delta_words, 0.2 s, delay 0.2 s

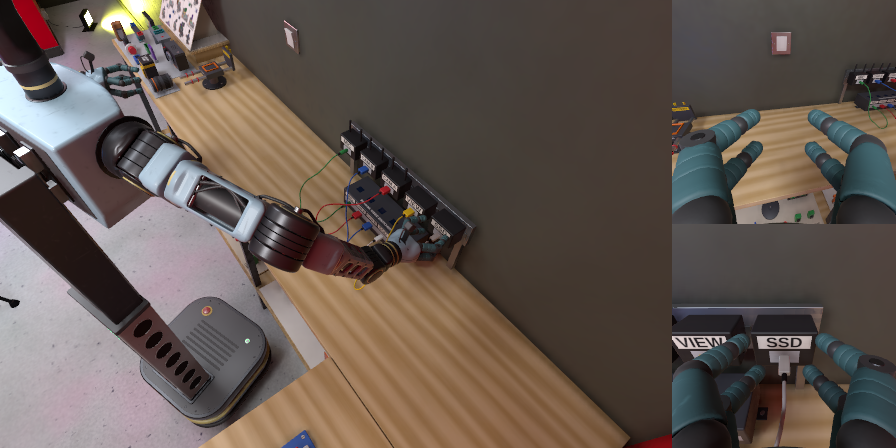R 241 805 597, 79 23 56, 58 0 -81, 62, tips 19 -40 131, 19 38 131, -19 28 132, -19 -28 132. L -634 684 1115, 90 21 39, 40 0 -92, 44, tips 19 30 131, 19 -30 131, -19 -30 131, -19 30 131. Base. Camera 1852, 0 79 62, 100 0 0

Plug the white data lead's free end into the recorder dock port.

R left 72 up 32 near 52 tipaway 0 open 8t500497500i500505500m500516499r500484499 L left 2 up 1 near 2 tipaway 0t500500500i500500500m500500500r500500500 B500500499
